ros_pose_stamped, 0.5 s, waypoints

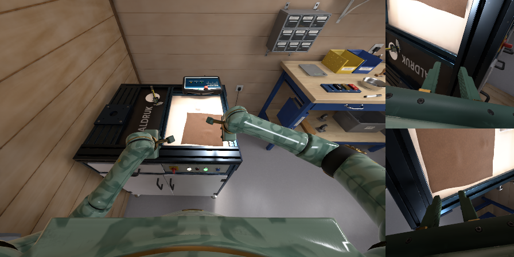R 479 -149 1022, 42 0 -91, 91 -2 42, 33. L 428 163 1012, 58 0 -81, -81 1 -58, 34. Base. Head 0 51. Camera 100 0 1530, 62 0 -78, 0 -100 0
right_pose: {position: {x: 0.4791, y: -0.1491, z: 1.0221}, orientation: {x: 0.695, y: 0.685, z: 0.157, w: 0.151}}
right_gripper: {position: 0.0329}
left_pose: {position: {x: 0.4276, y: 0.1630, z: 1.0124}, orientation: {x: -0.669, y: 0.678, z: -0.216, w: 0.215}}
left_gripper: {position: 0.0341}
base: {forward: 0.0000, left: 0.0000, turn_left: 0.000}
head: {pan: 0.000, tilt: 0.899}

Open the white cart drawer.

right_pose: {position: {x: 0.4790, y: -0.1490, z: 1.0223}, orientation: {x: 0.695, y: 0.685, z: 0.156, w: 0.151}}
left_pose: {position: {x: 0.3806, y: 0.2389, z: 0.9944}, orientation: {x: -0.650, y: 0.660, z: -0.267, w: 0.267}}
